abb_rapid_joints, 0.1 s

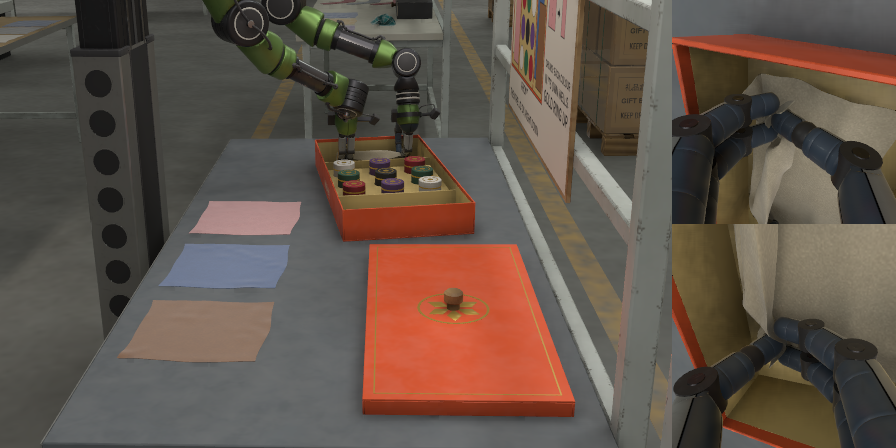R joints -37 21 40 73 -58 71, 405 190 840, -9 36 -93, 22 -90 -37, 0, tips 0 -9 145, 12 1 147, -12 1 146. L joints -1 21 49 19 -66 98, 559 229 840, -9 36 -93, 22 -90 -37, 0, tips 0 0 143, 12 -12 145, -12 -11 145. Torso joints 820. Base. Camera 672 -2089 1480, -12 93 -34, 99 12 -2
T_ROB_R: MoveAbsJ [-36.6,20.6,39.8,73.3,-57.9,70.8], vmax, fine, tool0;
T_ROB_R: g_MoveTo 0.0;
T_ROB_R: Set_thumb [0.0,-9.2,145.2];
T_ROB_R: Set_index [11.5,1.3,146.6];
T_ROB_R: Set_middle [-11.5,1.4,146.1];
T_ROB_L: MoveAbsJ [-1.3,21.3,48.9,18.9,-66.3,98.1], vmax, fine, tool0;
T_ROB_L: g_MoveTo 0.0;
T_ROB_L: Set_thumb [0.0,-0.4,142.5];
T_ROB_L: Set_index [11.5,-11.8,145.2];
T_ROB_L: Set_middle [-11.5,-10.9,144.7];
Set_torso [820.0];
Set_base [0.0,0.0,0.0];

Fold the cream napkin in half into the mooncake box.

T_ROB_R: MoveAbsJ [-37.1,20.2,41.4,70.0,-57.2,73.9], vmax, fine, tool0;
T_ROB_R: Set_thumb [0.0,16.8,130.5];
T_ROB_R: Set_index [11.5,-19.1,135.3];
T_ROB_R: Set_middle [-11.5,-17.2,136.0];
T_ROB_L: MoveAbsJ [-0.6,21.0,49.4,21.6,-66.6,96.2], vmax, fine, tool0;
T_ROB_L: Set_thumb [0.0,-19.1,130.3];
T_ROB_L: Set_index [11.5,3.9,138.3];
T_ROB_L: Set_middle [-11.5,3.8,137.7];
Set_base [0.0,0.1,0.0];
